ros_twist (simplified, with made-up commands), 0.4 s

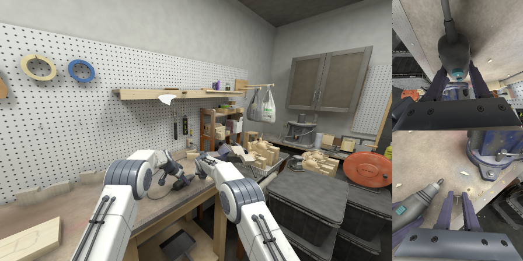R 1003 21 29, 67 3 -74, 3 -100 -2, 19. L 956 120 23, 50 -31 -81, 55 83 2, 43. Camera 254 7 506, 97 7 -25, 7 -100 0

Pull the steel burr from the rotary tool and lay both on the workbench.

right_twist: {linear: {x: -0.001, y: 0.002, z: -0.019}, angular: {x: 0.00, y: 0.00, z: 0.00}}
right_gripper: {position: 0.000}
left_twist: {linear: {x: -0.002, y: 0.000, z: -0.006}, angular: {x: 0.00, y: 0.00, z: 0.00}}
left_gripper: {position: 0.033}
